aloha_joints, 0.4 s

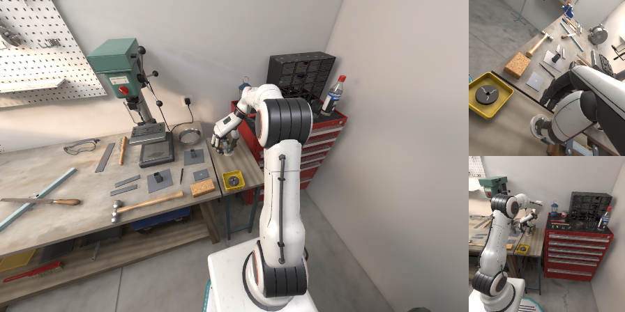R joints 14 28 85 7 96 -145, 615 -14 112, 0 0 -100, -2 100 0, 36, tips 21 38 176, 34 95 178, 9 95 177, -14 57 93, -30 56 84. Torso joints 466. Base. Head -18 45. Camera 19 132 684, 67 -21 -71, -30 -95 0
[0.249, 0.492, 1.481, 0.122, 1.675, -2.528, 0.26, 0.021, 0.038, 0.176, 0.034, 0.095, 0.178, 0.009, 0.095, 0.177, -0.014, 0.057, 0.093, -0.030, 0.056, 0.084, 0.466, 0.000, 0.000, 0.000, -0.308, 0.794]

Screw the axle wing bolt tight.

[0.201, 0.495, 1.476, 0.149, 1.644, -2.478, 0.26, 0.022, 0.039, 0.177, 0.034, 0.095, 0.178, 0.009, 0.095, 0.177, -0.014, 0.057, 0.094, -0.030, 0.055, 0.084, 0.465, 0.000, 0.000, 0.000, -0.310, 0.793]
